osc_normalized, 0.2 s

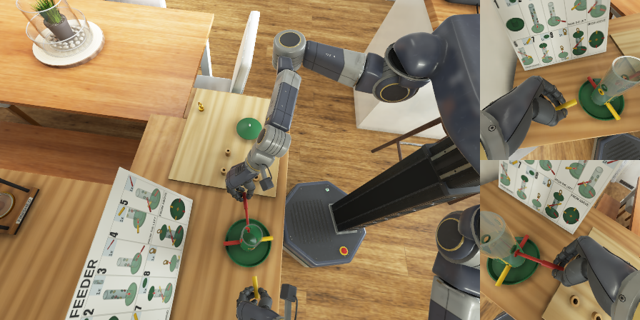R 509 6 112, -19 31 -93, 98 -5 -21, 8, tips 15 32 124, 22 55 126, 4 57 126, -13 49 121, -27 51 109. L 506 269 129, -21 -38 -90, -98 4 21, 8, tips 15 -34 124, 20 -58 125, 4 -57 125, -13 -52 121, -28 -54 109. Base. Camera 560 207 829, -7 -42 -91, -99 10 3

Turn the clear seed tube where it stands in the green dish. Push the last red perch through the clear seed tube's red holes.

[0.001, -0.002, -0.005, -0.001, 0.002, 0.006, 1.00, 0.000, 0.000, 0.000, 0.000, 0.000, 0.000, 0.000, 0.000, 0.000, 0.000, 0.000, 0.000, 0.000, 0.000, 0.000, 0.000, 0.000, 0.000, 0.000, 0.000, 0.000, 1.00, 0.000, 0.000, 0.000, 0.000, 0.000, 0.000, 0.000, 0.000, 0.000, 0.000, 0.000, 0.000, 0.000, 0.000, 0.000, 0.000, 0.000, 0.000]
